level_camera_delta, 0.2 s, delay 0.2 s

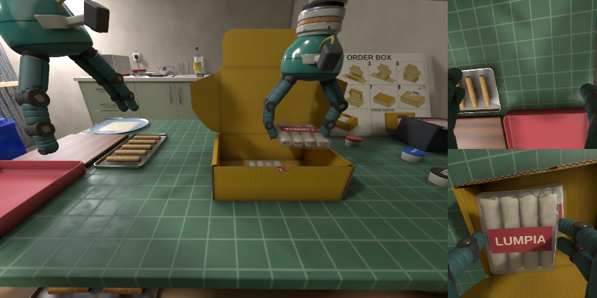R 138 106 303, -1 100 0, -99 -1 11, 76, tips 0 -49 146, 12 45 147, -12 45 147. L -198 72 259, 13 99 9, -18 11 -98, 126, tips 0 75 145, 12 -74 147, -12 -74 146. Base. Head 0 26. Camera 221, 0 43 90, 100 0 0

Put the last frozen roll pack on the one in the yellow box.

R456497508501487500485t500524497i500481498m500481498 L500500500500500500500t500501501i500500500m500500500 E501500
